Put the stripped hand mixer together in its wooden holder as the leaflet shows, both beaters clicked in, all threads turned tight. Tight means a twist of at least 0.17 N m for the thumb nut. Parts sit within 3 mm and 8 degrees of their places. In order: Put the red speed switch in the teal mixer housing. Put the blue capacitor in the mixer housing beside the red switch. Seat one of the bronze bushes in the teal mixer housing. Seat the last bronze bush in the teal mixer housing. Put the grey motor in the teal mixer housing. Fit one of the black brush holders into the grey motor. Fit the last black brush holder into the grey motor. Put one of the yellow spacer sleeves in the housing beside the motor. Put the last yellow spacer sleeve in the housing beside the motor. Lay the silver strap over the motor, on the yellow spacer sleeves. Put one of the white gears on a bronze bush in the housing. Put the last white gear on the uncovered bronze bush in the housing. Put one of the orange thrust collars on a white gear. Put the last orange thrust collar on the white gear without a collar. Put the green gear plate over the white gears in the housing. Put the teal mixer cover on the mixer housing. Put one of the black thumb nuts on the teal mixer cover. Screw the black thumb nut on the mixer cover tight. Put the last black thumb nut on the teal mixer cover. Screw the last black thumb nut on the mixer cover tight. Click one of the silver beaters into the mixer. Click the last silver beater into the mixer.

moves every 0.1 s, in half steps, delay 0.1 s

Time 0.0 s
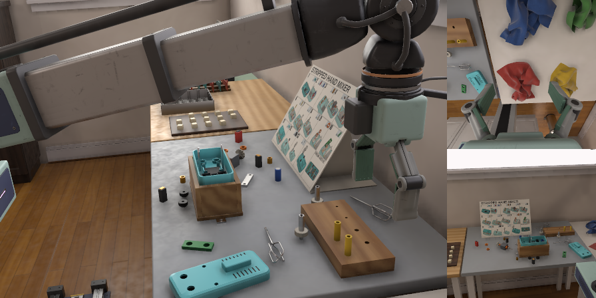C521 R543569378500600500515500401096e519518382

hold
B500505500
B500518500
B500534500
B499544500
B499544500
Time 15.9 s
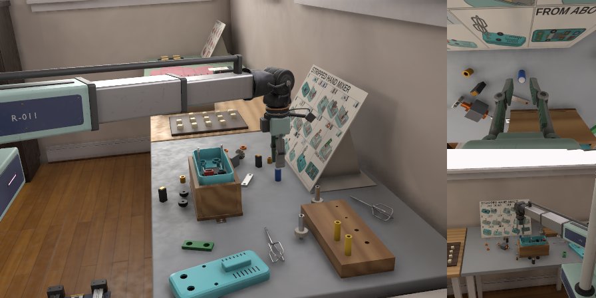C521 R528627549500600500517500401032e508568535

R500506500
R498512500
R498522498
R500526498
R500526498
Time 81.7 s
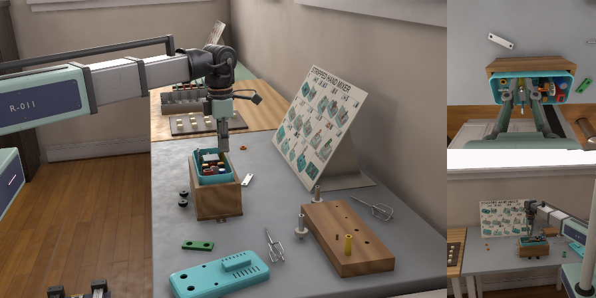C521 R491608531500600502516502401012e471552515

R500514500
R500514500
R500516500
R500516500
hold
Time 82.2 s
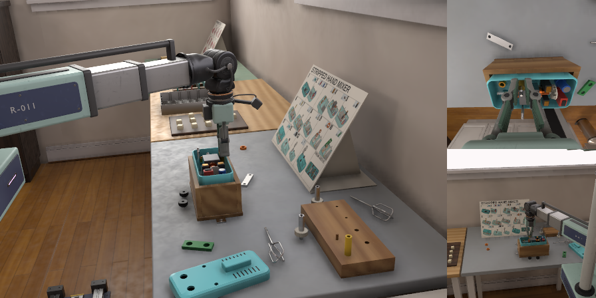C521 R491611531500600502516502401012e471554515

hold
hold
R500502500500500500510
R500502500500500500504
hold
hold
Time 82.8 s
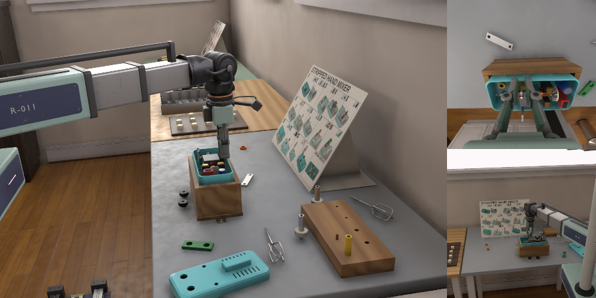C521 R491612531500600502516502401019e471555515

hold
hold
R500500500
R500488500
R500470500
R502428498
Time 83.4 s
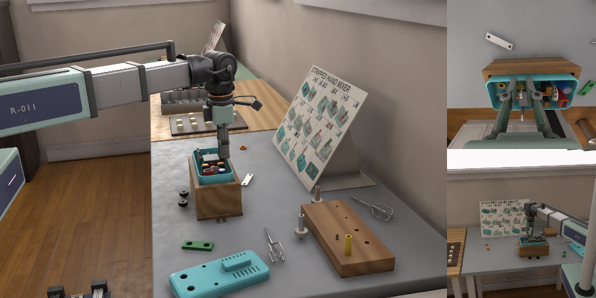C521 R491611531500600502516502401016e470555515

R506392492
R526382463
R551400428
R575430392498500500500
R588456374498500500511
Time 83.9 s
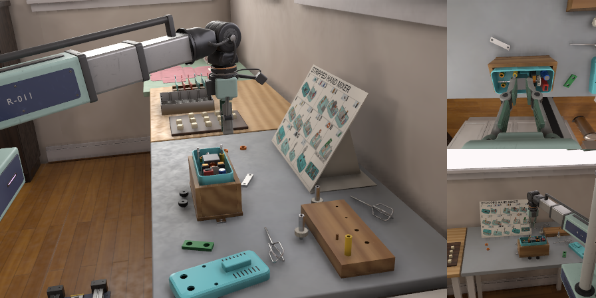C521 R495592524500600502516502401016e473539511

R592474366
R594488366
R594498364
R594504364
R594512364
